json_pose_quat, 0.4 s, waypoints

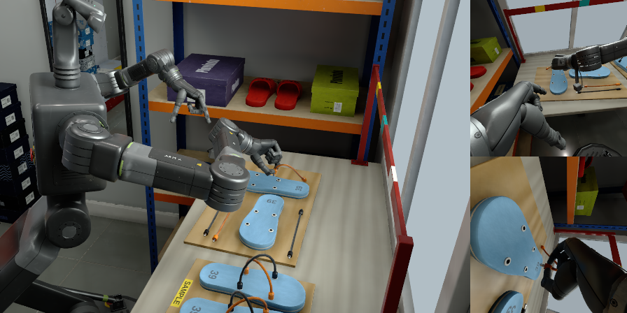R 594 -123 78, 46 -57 -68, 79 61 3, 1, tips 18 35 106, 18 57 108, 6 45 62, -10 43 56, -22 42 51. L 391 114 188, -19 -46 -87, -93 37 0, 72, tips 15 12 123, 15 -105 124, 6 -43 74, -10 -40 66, -22 -39 59. Base. Camera -29 -1215 766, 36 82 -45, 92 -39 3
{"right": {"position": [0.594, -0.123, 0.078], "rotation": [0.362, 0.410, 0.821, -0.164], "gripper": 0.001, "thumb": [0.018, 0.035, 0.106], "index": [0.018, 0.057, 0.108], "middle": [0.006, 0.045, 0.062], "ring": [-0.010, 0.043, 0.056], "little": [-0.022, 0.042, 0.051]}, "left": {"position": [0.391, 0.114, 0.188], "rotation": [0.215, 0.542, -0.800, 0.144], "gripper": 0.072, "thumb": [0.015, 0.012, 0.123], "index": [0.015, -0.105, 0.124], "middle": [0.006, -0.043, 0.074], "ring": [-0.010, -0.040, 0.066], "little": [-0.022, -0.039, 0.059]}, "base": [0.000, 0.000, 0.000]}

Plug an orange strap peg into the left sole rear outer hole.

{"right": {"position": [0.589, -0.139, 0.062], "rotation": [0.430, 0.409, 0.779, -0.204], "gripper": 0.000, "thumb": [0.018, 0.039, 0.104], "index": [0.019, 0.052, 0.105], "middle": [0.006, 0.045, 0.063], "ring": [-0.011, 0.042, 0.056], "little": [-0.021, 0.041, 0.051]}, "left": {"position": [0.391, 0.115, 0.188], "rotation": [0.215, 0.542, -0.800, 0.143], "index": [0.015, -0.106, 0.124], "ring": [-0.010, -0.040, 0.067], "little": [-0.021, -0.039, 0.059]}, "base": [0.000, 0.000, 0.001]}
